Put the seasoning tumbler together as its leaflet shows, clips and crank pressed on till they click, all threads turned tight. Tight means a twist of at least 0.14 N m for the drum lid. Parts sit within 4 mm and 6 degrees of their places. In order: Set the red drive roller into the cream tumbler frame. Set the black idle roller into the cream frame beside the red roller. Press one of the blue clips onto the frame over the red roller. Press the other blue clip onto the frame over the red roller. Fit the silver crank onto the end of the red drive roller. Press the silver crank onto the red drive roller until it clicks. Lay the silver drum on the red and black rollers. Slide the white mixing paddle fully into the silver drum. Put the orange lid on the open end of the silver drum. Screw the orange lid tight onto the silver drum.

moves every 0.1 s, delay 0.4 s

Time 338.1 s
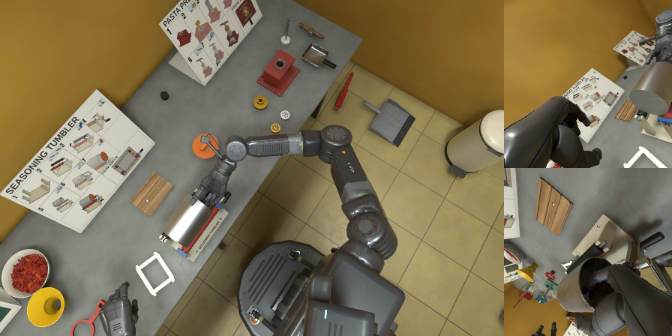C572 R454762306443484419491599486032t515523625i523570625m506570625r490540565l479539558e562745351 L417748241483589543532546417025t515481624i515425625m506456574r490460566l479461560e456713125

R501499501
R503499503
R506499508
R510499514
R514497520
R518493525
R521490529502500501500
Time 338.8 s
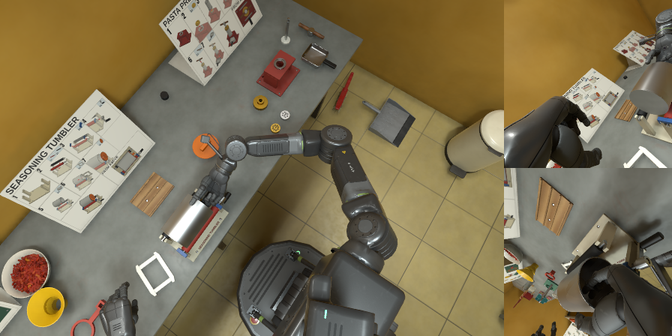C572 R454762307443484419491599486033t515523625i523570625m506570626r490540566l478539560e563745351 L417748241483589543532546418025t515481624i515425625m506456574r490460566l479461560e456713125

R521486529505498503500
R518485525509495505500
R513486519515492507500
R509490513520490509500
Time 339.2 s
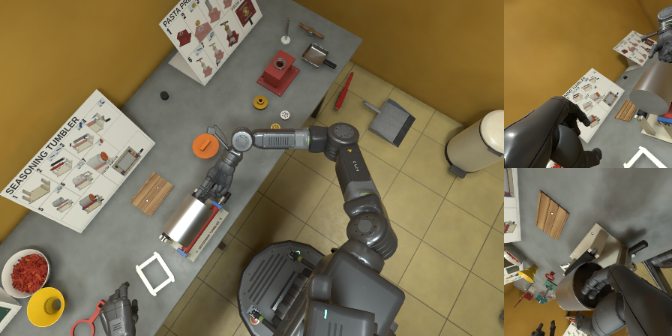C572 R458761313443484419491599486033t515523625i523570625m506570626r490540566l478539560e567744352 L417748241483589543532546417025t515481624i515425625m506456574r490460566l479461560e456713125

R505492508523489512500e500487505
R504494505525487513500
R503495505526487513500
R503495504527487513500
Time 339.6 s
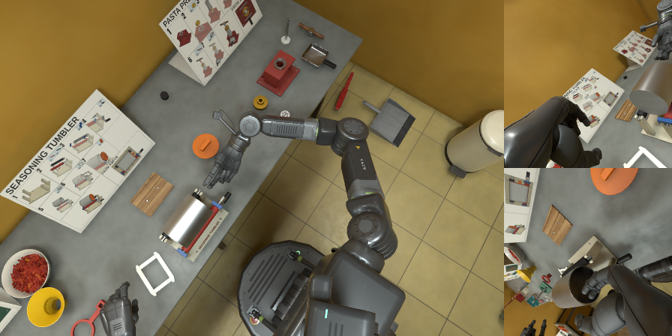C572 R466756324450492414484599500033t515523625i523570625m506570626r490540566l478539560e572739354 L418748241483589543532546417025t515481624i515425625m506456574r490460566l479461560e456713125

R503495504527487513500
R503494503526487513500
R504494503526487513500
R504494502526487513500
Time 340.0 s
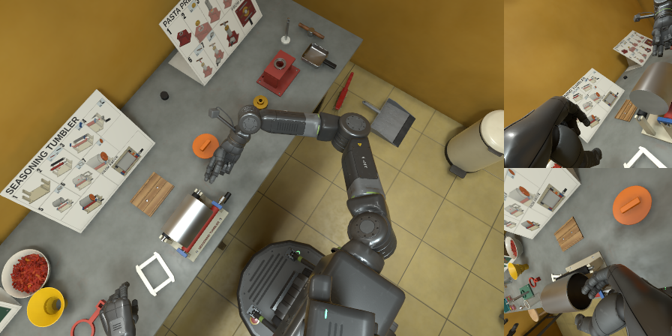C572 R467755326463511408467591524033t515523625i523570625m506570626r490540566l478539560e572735356 L418748241483589543532546417025t515481624i515425625m506456574r490460566l479461560e456713125

R504495502527487513500
R504495502526488513500
R505495502526488513500
R507495503526487513500
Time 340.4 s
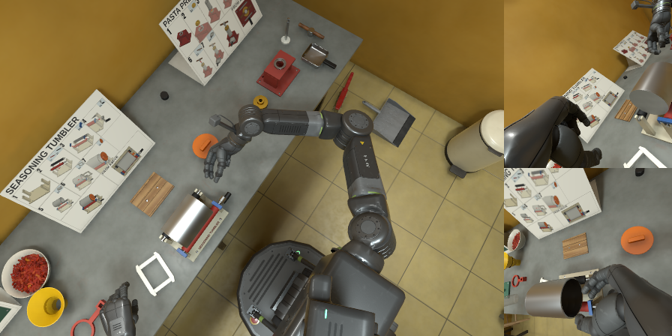C572 R469754328476541412443567547033t515523625i523570625m506570626r490540566l478539560e573732357 L418748241483589543532546417025t515481624i515425625m506456574r490460566l479461560e456713125

R508495503526487513500
R510494505527487513500e519489501
R512494506526487513500e521489500
R514493507526487513500
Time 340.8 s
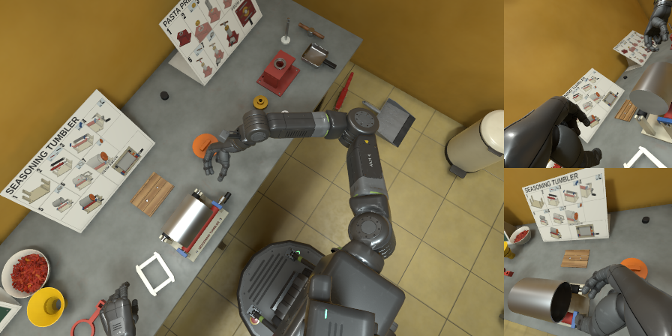C572 R471754329480566428425537555033t515523625i523570625m506570626r490540566l478539560e576730358 L418748241483589543532546417025t515481624i515425625m506456574r490460566l479461560e456713125

R514494508526487513500
R514494508526487513500
R515495508527487513500
R516495508526487512500
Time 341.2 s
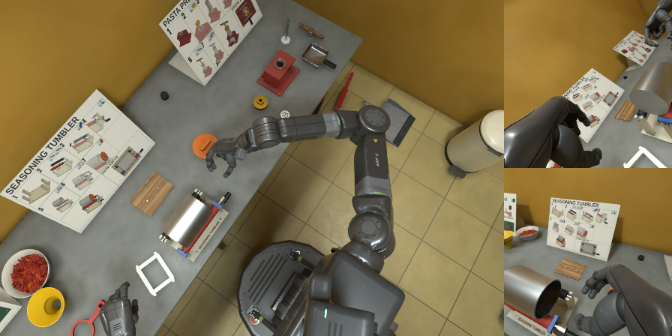C572 R474752332477584451412503547033t515523625i523570625m506570626r490540566l478539560e583726358 L418748241483589543532546417025t515481624i515425625m506456574r490460566l479461560e456714125

R517495510525488512500
R519494513522489511500
R520494515517491509500
R520494515512494506500
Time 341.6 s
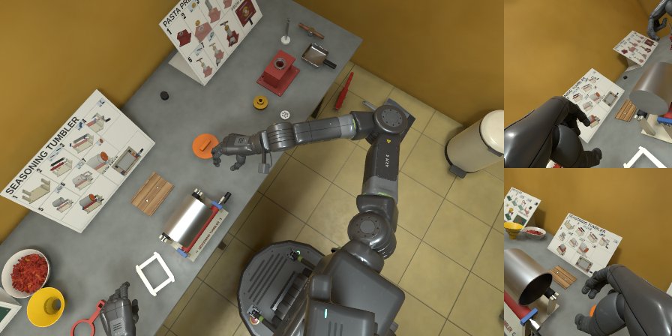C572 R479751336469591474407477530033t515523625i523570625m506570626r490540566l478539560e593723357 L418748241483589543532546417025t515481624i515425625m506456574r490460566l479461560e456714125

R517495514507497503500
R513496511
R506498506501499501500
hold
